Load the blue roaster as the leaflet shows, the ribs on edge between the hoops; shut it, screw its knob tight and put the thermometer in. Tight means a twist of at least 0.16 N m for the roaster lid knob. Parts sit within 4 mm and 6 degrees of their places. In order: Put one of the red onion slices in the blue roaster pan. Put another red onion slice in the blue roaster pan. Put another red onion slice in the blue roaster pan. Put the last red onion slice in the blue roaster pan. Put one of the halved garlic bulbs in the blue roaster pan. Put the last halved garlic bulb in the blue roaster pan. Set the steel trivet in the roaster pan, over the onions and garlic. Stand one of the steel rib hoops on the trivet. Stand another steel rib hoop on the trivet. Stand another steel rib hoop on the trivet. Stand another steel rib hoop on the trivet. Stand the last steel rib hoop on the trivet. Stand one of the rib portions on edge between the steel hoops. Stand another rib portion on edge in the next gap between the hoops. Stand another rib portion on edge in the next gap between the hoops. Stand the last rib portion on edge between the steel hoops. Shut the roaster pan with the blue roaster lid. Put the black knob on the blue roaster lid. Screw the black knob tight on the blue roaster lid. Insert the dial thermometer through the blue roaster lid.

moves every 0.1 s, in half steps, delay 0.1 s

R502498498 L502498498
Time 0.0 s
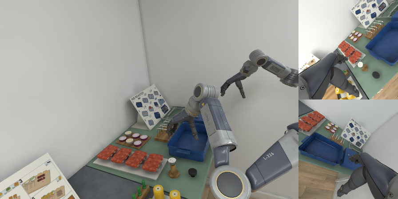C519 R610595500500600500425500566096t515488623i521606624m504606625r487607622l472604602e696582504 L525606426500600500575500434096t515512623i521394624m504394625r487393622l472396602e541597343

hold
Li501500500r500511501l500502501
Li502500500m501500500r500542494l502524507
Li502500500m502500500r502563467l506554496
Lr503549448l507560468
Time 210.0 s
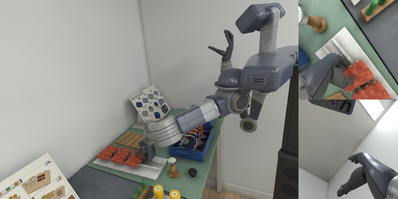C519 R600517529446426540566433466096t515488623i521606624m504606625r487607622l472604602e634641494 L465662469427559535447419526018t515475624i515428625m506456574r490460566l479461559e506580393

L504484500t500496500i500499500
L502482500t500496500
L502482500t500496500i500501500
L502484500t500496500
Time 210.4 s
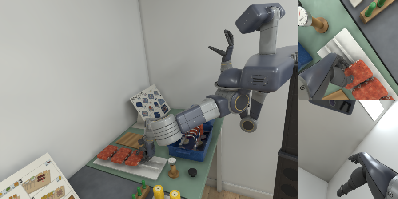C519 R600517529446426540566433466096t515488623i521606624m504606625r487607622l472604602e634641494 L465659469427559536447419526014t515470624i515425626m506456574r490460566l479461559e506578393

L500484500t500496500e498488502
L500484500t500496500e498488502
L500484502t500496500e498490502
L500484502t500496500
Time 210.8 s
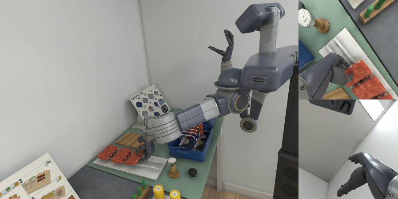C519 R600517529446426540566433466096t515488623i521606624m504606625r487607622l472604602e634641494 L464656469427559535447419526010t515465625i515424626m506456574r490460566l479461559e506576393

L500486502t500496500
L500490502t500496500
hold
Lt500493497i501511498m500501499r500500499
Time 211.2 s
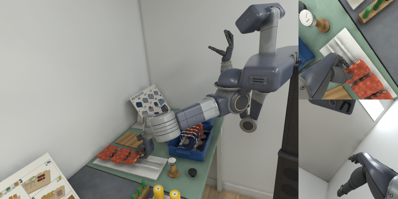C519 R600517529446426540566433466096t515488623i521606624m504606625r487607622l472604602e634641494 L464655470427559536447419526007t515462625i515424626m506456574r490460566l479461559e506575393

Lt501486494i502520496m500500497r500500497l500500498
Lt502479490i503526493l501500497
Li503524494m500500497r500500497
L504494498m500500497r500500497l501499497
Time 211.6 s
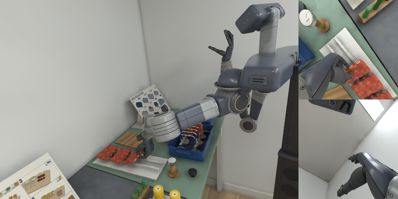C519 R600517529446426540566433466096t515488623i521606624m504606625r487607622l472604602e634641494 L464655470427559536447419526005t515461624i515426625m506456571r490460563l479461557e506575393

L504478498m500500497
L504462500m500500497r500500497l500500498
L508450503500498500500m500500497r500499497l500500498
L512442505500494498500
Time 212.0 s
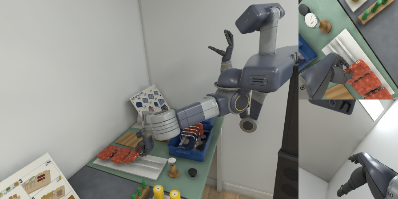C519 R600517529446426540566433466096t515488623i521606624m504606625r487607622l472604602e634641494 L464648470427559535447419525004t515461624i515426625m506456567r490460559l479461554e506572392

L521440508499490494500m500500497r500499498l500499498e497468512
L531440515497486492500e492462521
L540432520495480487500e491460527
L548424523495476485500m500499498r500499499l500499499e490462535
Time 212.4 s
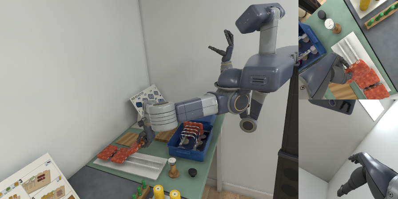C519 R600517529446426540566433466096t515488623i521606624m504606625r487607622l472604602e633641494 L470634472429565526438424521004t515461624i515426625m506456564r490459557l479460552e504563396

L552424525496474483500e492462535
L554430526496472483500e492468539
L554444526498472484500r499499499e494474538
L554458526500472482500
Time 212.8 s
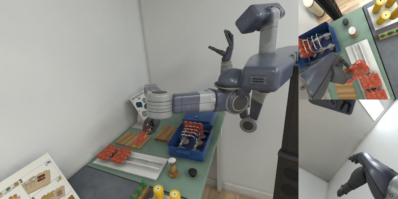C519 R600517529446426540566433466096t515488623i521606624m504606625r487607622l472604602e634641494 L482620477434575509426434509005t515461624i515426625m506455562r490458556l478459551e503556404

L554472524500472482500
L554484524500472482500
L556492526502470480500e493506527
L560494526502470480500e495504528
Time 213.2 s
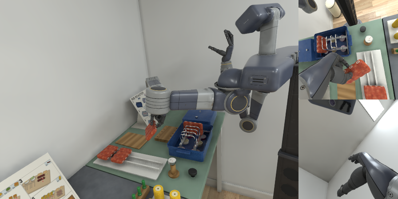C519 R600517529446426540566433466096t515488623i521606624m504606625r487607622l472604602e634641494 L494617482446584496416446491005t515461624i515426625m506455562r490458556l478459551e502556410

L562496526504470480500e496508520
L560494526506470481500e497512514
L560494526508470481500e497512508
L560494524510470481500e498514502
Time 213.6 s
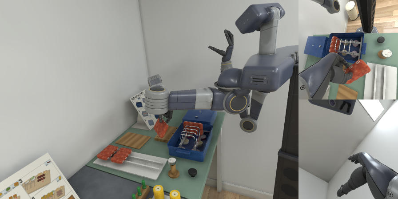C519 R600517529446426540566433466096t515488623i521606624m504606625r487607622l472604602e634641494 L507616488461592489414460469005t515461624i515427625m506455562r490458556l478459551e501558413

L560492524512468481500e498516496
L560492524512468483500e499514492
L560490524514470483500e499516488
L560490522516470484500e501514490
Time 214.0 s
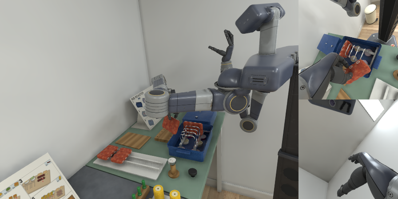C519 R600517529446426540566433466096t515488623i521606624m504606625r487607622l472604602e634641494 L521615494477597490420475445005t515461624i515427625m506455562r490458556l478459551e501561411

L560492522514470483500e501510490
L560492522514470483500
L560490522516470484500
L558490522516470486500
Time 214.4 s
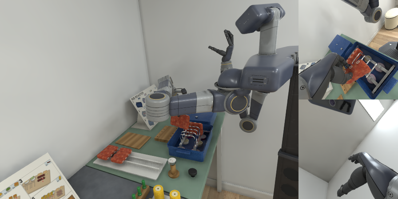C519 R600517529446426540566433466096t515488623i521606624m504606625r487607622l472604602e633641494 L534614499491600497433492426005t515461624i515427625m506455562r490458556l478459551e501564409

L556492520514470485500e501502492
L552494518512472485500e501494494
L545498515511478487500e502496500
L535506512509484491500
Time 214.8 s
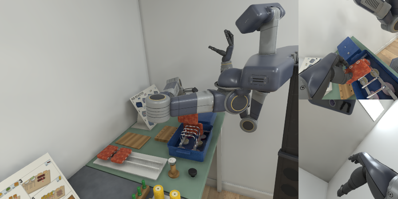C519 R600517529446426540566433466096t515488623i521606624m504606625r487607622l472604602e633641494 L546613504502600505449506414005t515461624i515427625m506455562r490458556l478459551e501563408

L519516506505490494500
L510524503
L504516500
hold
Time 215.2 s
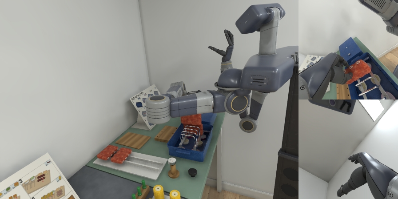C519 R600517529446426540566433466096t515488623i521606624m504606625r487607622l472604602e633641494 L548618505505600507454509412005t515461624i515427625m506455562r490458556l478459551e501565408

hold
hold
L502506496506498501500
L500514496512498501500
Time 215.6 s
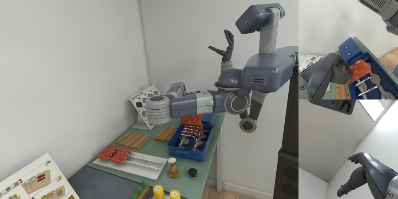C519 R600517529446426540566433466096t515488623i521606624m504606625r487607622l472604602e633641494 L548618505504599509454510412005t515461624i515427625m506455562r490458556l478459551e501566407

L500518496514500499500
L500518496512498499500
L502522496506498501500
L504522498e500510498
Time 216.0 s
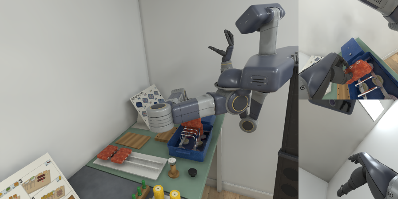C519 R600517529446426540566433466096t515488623i521606624m504606625r487607622l472604602e633641494 L548623504504598517455517412005t515461624i515427625m506455562r490458556l478459551e502572402

L504524500502500500500e502508504
L504526500
L504528500
L504530500
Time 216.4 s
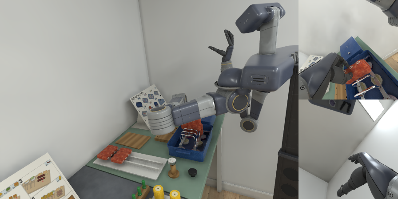C519 R600517529446426540566433466096t515488623i521606624m504606625r487607622l472604602e634641494 L548630505504598518455518412005t515461624i515427625m506455562r490458556l478459551e502575403

L506530503
L506530503
L504530502
L504530502
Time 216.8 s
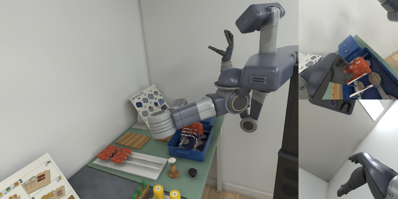C519 R600517529446426540566433466096t515488623i521606624m504606625r487607622l472604602e634641494 L548637505504598518455518413005t515461624i515427625m506455562r490458556l478459551e503580404

L504524500e499508506
L504516498
L502506498
Lt503480492
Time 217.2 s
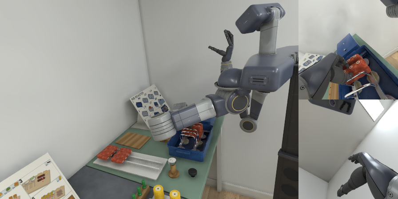C519 R600517529446426540566433466096t515488623i521606624m504606625r487607622l472604602e633641494 L549641506504598518455518413005t515461624i515427625m506455562r490458556l478459551e503581405

hold
hold
L502500498t502484494i502517496
Lt501495498i501506499
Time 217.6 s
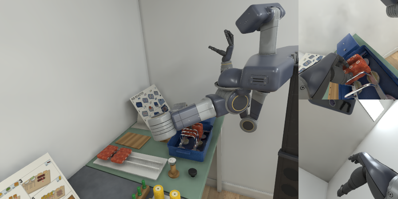C519 R600517529446426540566433466096t515488623i521606624m504606625r487607622l472604602e634641494 L549641506504598518455518413005t516461624i515427625m506455562r490458556l478459551e503581405

L502500498t500501500i500499500
L502500498t500502500i500498500
Lt500503500
hold
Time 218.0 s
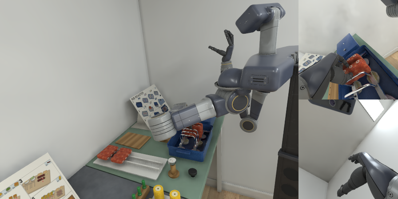C519 R600517529446426540566433466096t515488623i521606624m504606625r487607622l472604602e634641494 L549642506504598518455518413007t516461623i515423626m506455562r490458556l478459551e503581405

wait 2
L502498498t499504501i500501500
L502486498i500502500
L502472498t499505502
L502466498t500502501
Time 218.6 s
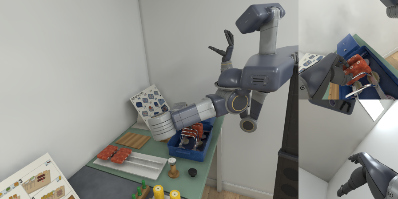C519 R600517529446426540566433466096t515488623i521606624m504606625r487607622l472604602e634641494 L549639506504598518455518413010t515465624i515425626m506455562r490458556l478459551e503580404

L502464500t500507500i500501500m500501504r500500503l500500502
L502466500t500507500i500503500m500501506r500501504l500501503
L502468500t500507500i500505500m500500506r501503504l501503504
L502468500i500506500m500500506r500501505l501502505
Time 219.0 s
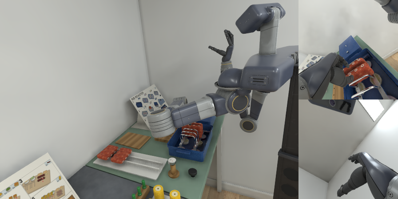C519 R600517529446426540566433466096t515488623i521606624m504606625r487607622l472604602e634641494 L548631506504598518455518413016t515472625i515428626m506456568r490459560l478460554e502576404

L504470498m500500505r500501505l500500503e498478502
L504482498m500501504r500500504l500499503
Lm500500502l501500502
L502498500m500500502r500500502l501500501
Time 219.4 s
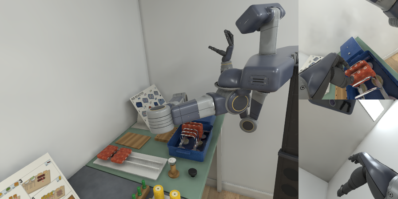C519 R600517529446426540566433466096t515488623i521606624m504606625r487607622l472604602e633641494 L549627506504598518455518413015t515474625i515432626m507457573r490460565l478461558e502573404

Lr500500501l500500501
L500500498500502502500t500504500i500497500l500500501
L490502495496506504500t500508500i500493500
L475504493493512507500
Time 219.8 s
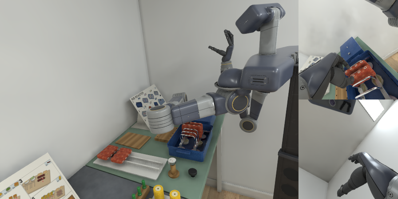C519 R600517529446426540566433466096t515488623i521606624m504606625r487607622l472604602e633641494 L547628505503599517453516413020t515478625i515429626m507457575r490460566l479461560e502573404

L459508490491518511500
L447512486487522513500
L441514484484526514500
L438514481484530516500e496492518
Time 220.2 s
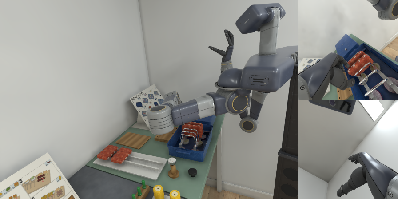C519 R600517529446426540566433466096t515488623i521606624m504606625r487607622l472604602e633641494 L535630502496600508438503422026t515482625i515425626m507456575r490460566l479461560e502574405

L436512481484530516500e496490522
L436514481484530518500e495490526
Re496502502 L436516481484530518500e495486528
L434514481484530518500e495486532
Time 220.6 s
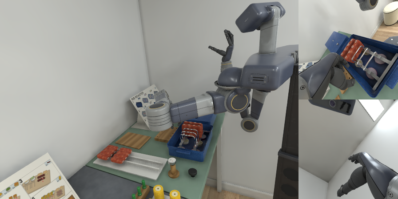C519 R600517529446426540566433466096t515488623i521606624m504606625r487607622l472604602e634641493 L520634498483599498422486439026t515482625i515425626m507456575r490460566l479461560e501571409

L434514481484530516500e495488530
L436514481484530518500e497486530
L436514481486530521500e497488526
L434514481490530521500e498488520
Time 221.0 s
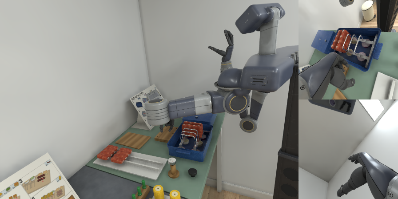C519 R600517529446426540566433466096t515488623i521606624m504606625r487607622l472604602e634641494 L504637493469595493414468461026t515482625i515425626m507456575r490460566l479461560e500569415

L434516479492530521500e499492514
L434516477494530521500e499496508
L436516477496528524500e500496500
L436514477498528524500e501496494
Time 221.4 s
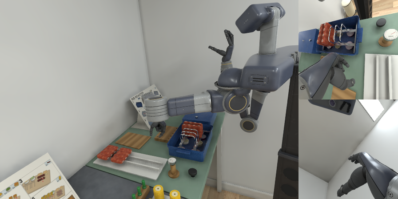C519 R600517529446426540566433466096t515488623i521606624m504606625r487607622l472604602e634641494 L488641489452588497414453483026t515482625i515425626m507457575r490460566l479461560e500567416

L434514477500530524500e501496488
L434516477502530524500e502498484
L436516475500530524500
L436514477500530524500
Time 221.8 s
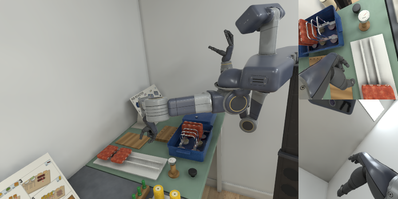C519 R600517529446426540566433466096t515488623i521606624m504606625r487607622l472604602e633641494 L472644484438578510422438502026t515482625i515425626m507456575r490460566l479461560e500567413

L436516477502530524500
L436516477502528522500
L438514477500528522500e505506486
L444514478500526520500e504502484
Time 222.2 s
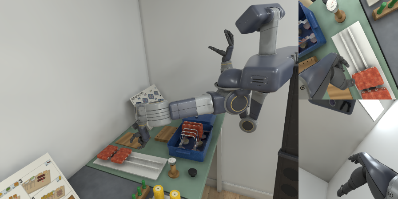C519 R600517529446426540566433466096t515488623i521606624m504606625r487607622l472604602e633641494 L456648480429566525436425518026t515482625i515425626m507457575r490460566l479461560e501569408

L455516483500520516500
L469520489501514512500
L483522492501508508500
L494526497
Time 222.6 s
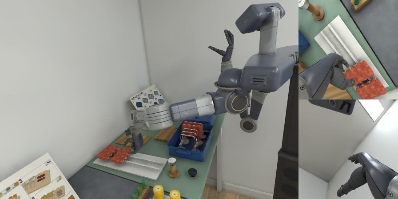C519 R600517529446426540566433466096t515488623i521606624m504606625r487607622l472604602e634641494 L448652477427559534446419525026t515482625i515425626m507457575r490460566l479461560e502572406

L500516500
L504504500
hold
hold
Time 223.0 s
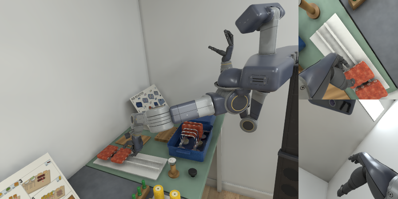C519 R600517529446426540566433466096t515488623i521606624m504606625r487607622l472604602e634641494 L448655477427559534446419525026t515482625i515425626m507457575r490460566l479461560e502574406

hold
hold
L498512502
L496526504500502502500
L493532505
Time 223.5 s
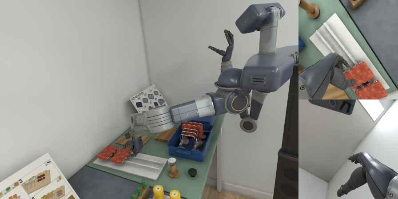C519 R600517529446426540566433466096t515488623i521606624m504606625r487607622l472604602e634641494 L447657478427559534446419525026t515482625i515425626m507456575r490460566l479461560e502576407

L491532505
L487524507
L485514509
L485504510
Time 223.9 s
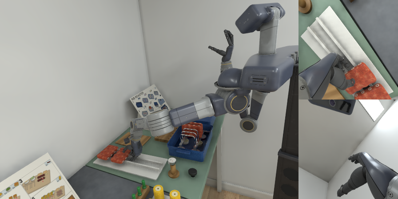C519 R600517529446426540566433466096t515488623i521606624m504606625r487607622l472604602e634641494 L444663479427559535447419525026t515482625i515425626m507457575r490460566l479461560e502581411

L487500509
L492498503
hold
hold
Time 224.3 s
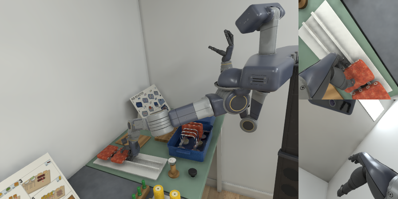C519 R600517529446426540566433466096t515488623i521606624m504606625r487607622l472604602e634641494 L441664481427559535447419525026t515482625i515425626m507456575r490460566l479461560e501582413

L504496500t500494500i500505500
L504492500t500493500
L502488498t500494500i500506500e498488502
L502486498t500495500i500501500
L504484500t500495500
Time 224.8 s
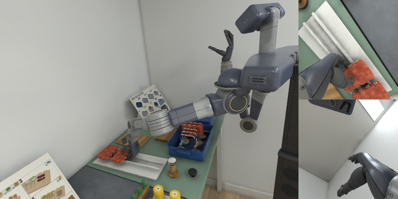C519 R600517529446426540566433466096t515488623i521606624m504606625r487607622l472604602e634641494 L441663481427559535447419525018t515475625i515429626m507457575r490460566l479461560e501580413

L504482500t500495500
L502482500t500495500
L502484500t500495500
L502484500t500495500
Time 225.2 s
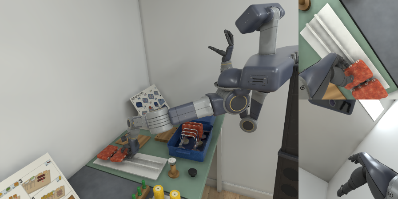C519 R600517529446426540566433466096t515488623i521606624m504606625r487607622l472604602e634641494 L441660481427559535447419525012t515469625i515427626m507456575r490460566l479461560e501578412

L502484502t500495500
L500482502t500495500
L500482502t500496499i500507499m500500499
L500484500t501489495i502517496m500500497r500500498l500500498
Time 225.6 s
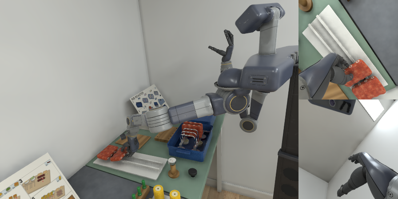C519 R600517529446426540566433466096t515488623i521606624m504606625r487607622l472604602e634641494 L441657481427559535447419525008t515465625i515426626m507456575r490460566l479461560e501577412

L500486500t502481492i503525493r500500497l501500497
L500490500t502479491i503524493m500500497r500500497
L502492500m500500497r500500497l501499497
Lm500500497r500500497
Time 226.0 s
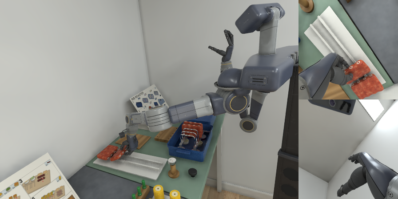C519 R600517529446426540566433466096t515488623i521606624m504606625r487607622l472604602e634641494 L440655481427559535447419525006t515464624i515430625m507456571r490460563l479461557e501576412

L504496500m500500497r500500497l500500498
L502496500500498502500m500500497r500500497l500500498
hold
Lm500500497r500499497l500499498
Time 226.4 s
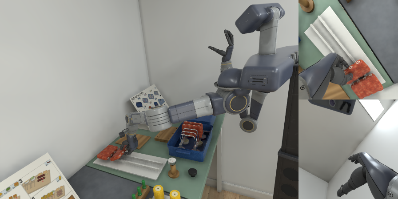C519 R600517529446426540566433466096t515488623i521606624m504606625r487607622l472604602e634641494 L440654481426559534447419525006t515464624i514430625m507456567r490460559l479460554e501576413

hold
hold
Lm500499498r500499499l500499499
L506496501
hold
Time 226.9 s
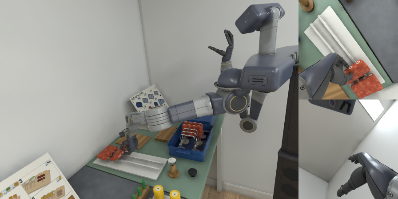C519 R600517529446426540566433466096t515488623i521606624m504606625r487607622l472604602e634641494 L440654481426559534447419525006t515464624i514430625m507456564r490459557l478459552e501576413

L504496498r499499499l500500499
hold
hold
L504478500
